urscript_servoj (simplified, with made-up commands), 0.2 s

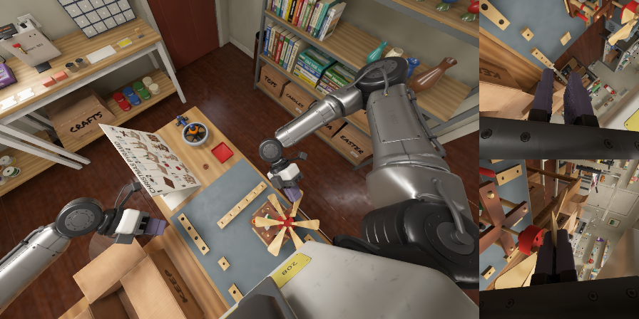R joints 82 55 -121 131 127 -84 138, 174 -232 302, -91 4 -41, -40 -30 87, 1. L joints 79 56 -96 121 122 -70 19, 334 165 331, -52 -47 -71, -36 -63 69, 16. Torso joints 670. Base. Head -35 68. Camera 207 -33 834, 31 -22 -93, -57 -82 0
right: servoj([1.4337, 0.9579, -2.1093, 2.2829, 2.2094, -1.4601, 2.4079])
right: rq_move(252)
left: servoj([1.3740, 0.9779, -1.6816, 2.1132, 2.1245, -1.2181, 0.3394])
left: rq_move(211)
set_torso([0.670])
set_base([0.000, 0.000, 0.0000])
set_head([-0.6106, 1.1852])

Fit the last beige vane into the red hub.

right: servoj([1.4140, 1.0062, -2.1332, 2.3095, 2.1792, -1.3727, 2.5092])
right: rq_move(255)
